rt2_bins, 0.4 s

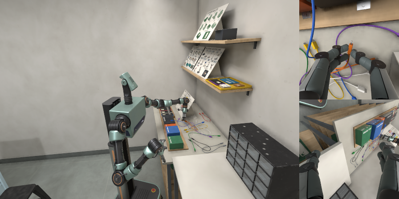R 363 -127 1031, 1 71 -71, -23 69 69, 126, tips 0 -75 146, 12 74 147, -12 74 147. L 399 640 883, -7 -25 -96, -25 94 -23, 2, tips 0 11 145, 12 -8 147, -12 -8 146. Base. Camera 636 -1033 1800, -34 87 -35, 94 33 -8

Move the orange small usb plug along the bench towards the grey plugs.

0 128 128 128 128 128 128 0 128 128 128 128 128 128 128 128 128 133 116 135 122 150 182 255 128 128 128 128 128 128 128 128 128 128 128 128
